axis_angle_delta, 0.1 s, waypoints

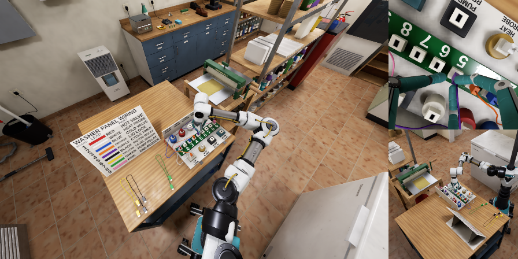R 316 -594 87, 1 1 -100, 50 87 2, 13, tips 0 -20 199, 8 4 199, -8 5 199. Base. Head -71 56. Camera 179 -78 901, 18 -53 -83, -95 -32 0

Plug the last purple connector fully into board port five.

position: 0.0 0.2 -0.2; rotation: 0.93 -0.32 -0.16 0.6; gripper: 1.3; index: 0.0 0.0 0.0; middle: 0.0 0.0 0.0
base: 0.0 0.0 0.0
head: 0.2 0.0
